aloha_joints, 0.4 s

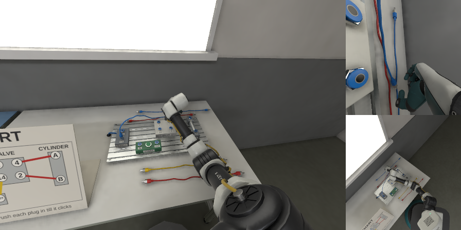R joints 34 31 79 4 -63 -20, 586 -557 33, 3 -60 -80, 100 5 0, 17, tips 17 24 106, 17 70 107, 6 44 74, -10 40 66, -21 39 60. Torso joints 259. Base. Head -41 36. Camera 112 -63 565, 55 -53 -65, -65 -76 7
[0.586, 0.547, 1.378, 0.066, -1.108, -0.345, 0.18, 0.017, 0.024, 0.106, 0.017, 0.070, 0.107, 0.006, 0.044, 0.074, -0.010, 0.040, 0.066, -0.021, 0.039, 0.060, 0.259, 0.000, 0.000, 0.000, -0.715, 0.620]

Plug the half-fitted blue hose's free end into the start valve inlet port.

[0.604, 0.479, 1.328, -0.121, -1.114, -0.238, 0.17, 0.017, 0.026, 0.106, 0.017, 0.067, 0.107, 0.005, 0.043, 0.074, -0.010, 0.040, 0.066, -0.021, 0.039, 0.060, 0.259, 0.000, 0.000, 0.000, -0.714, 0.620]
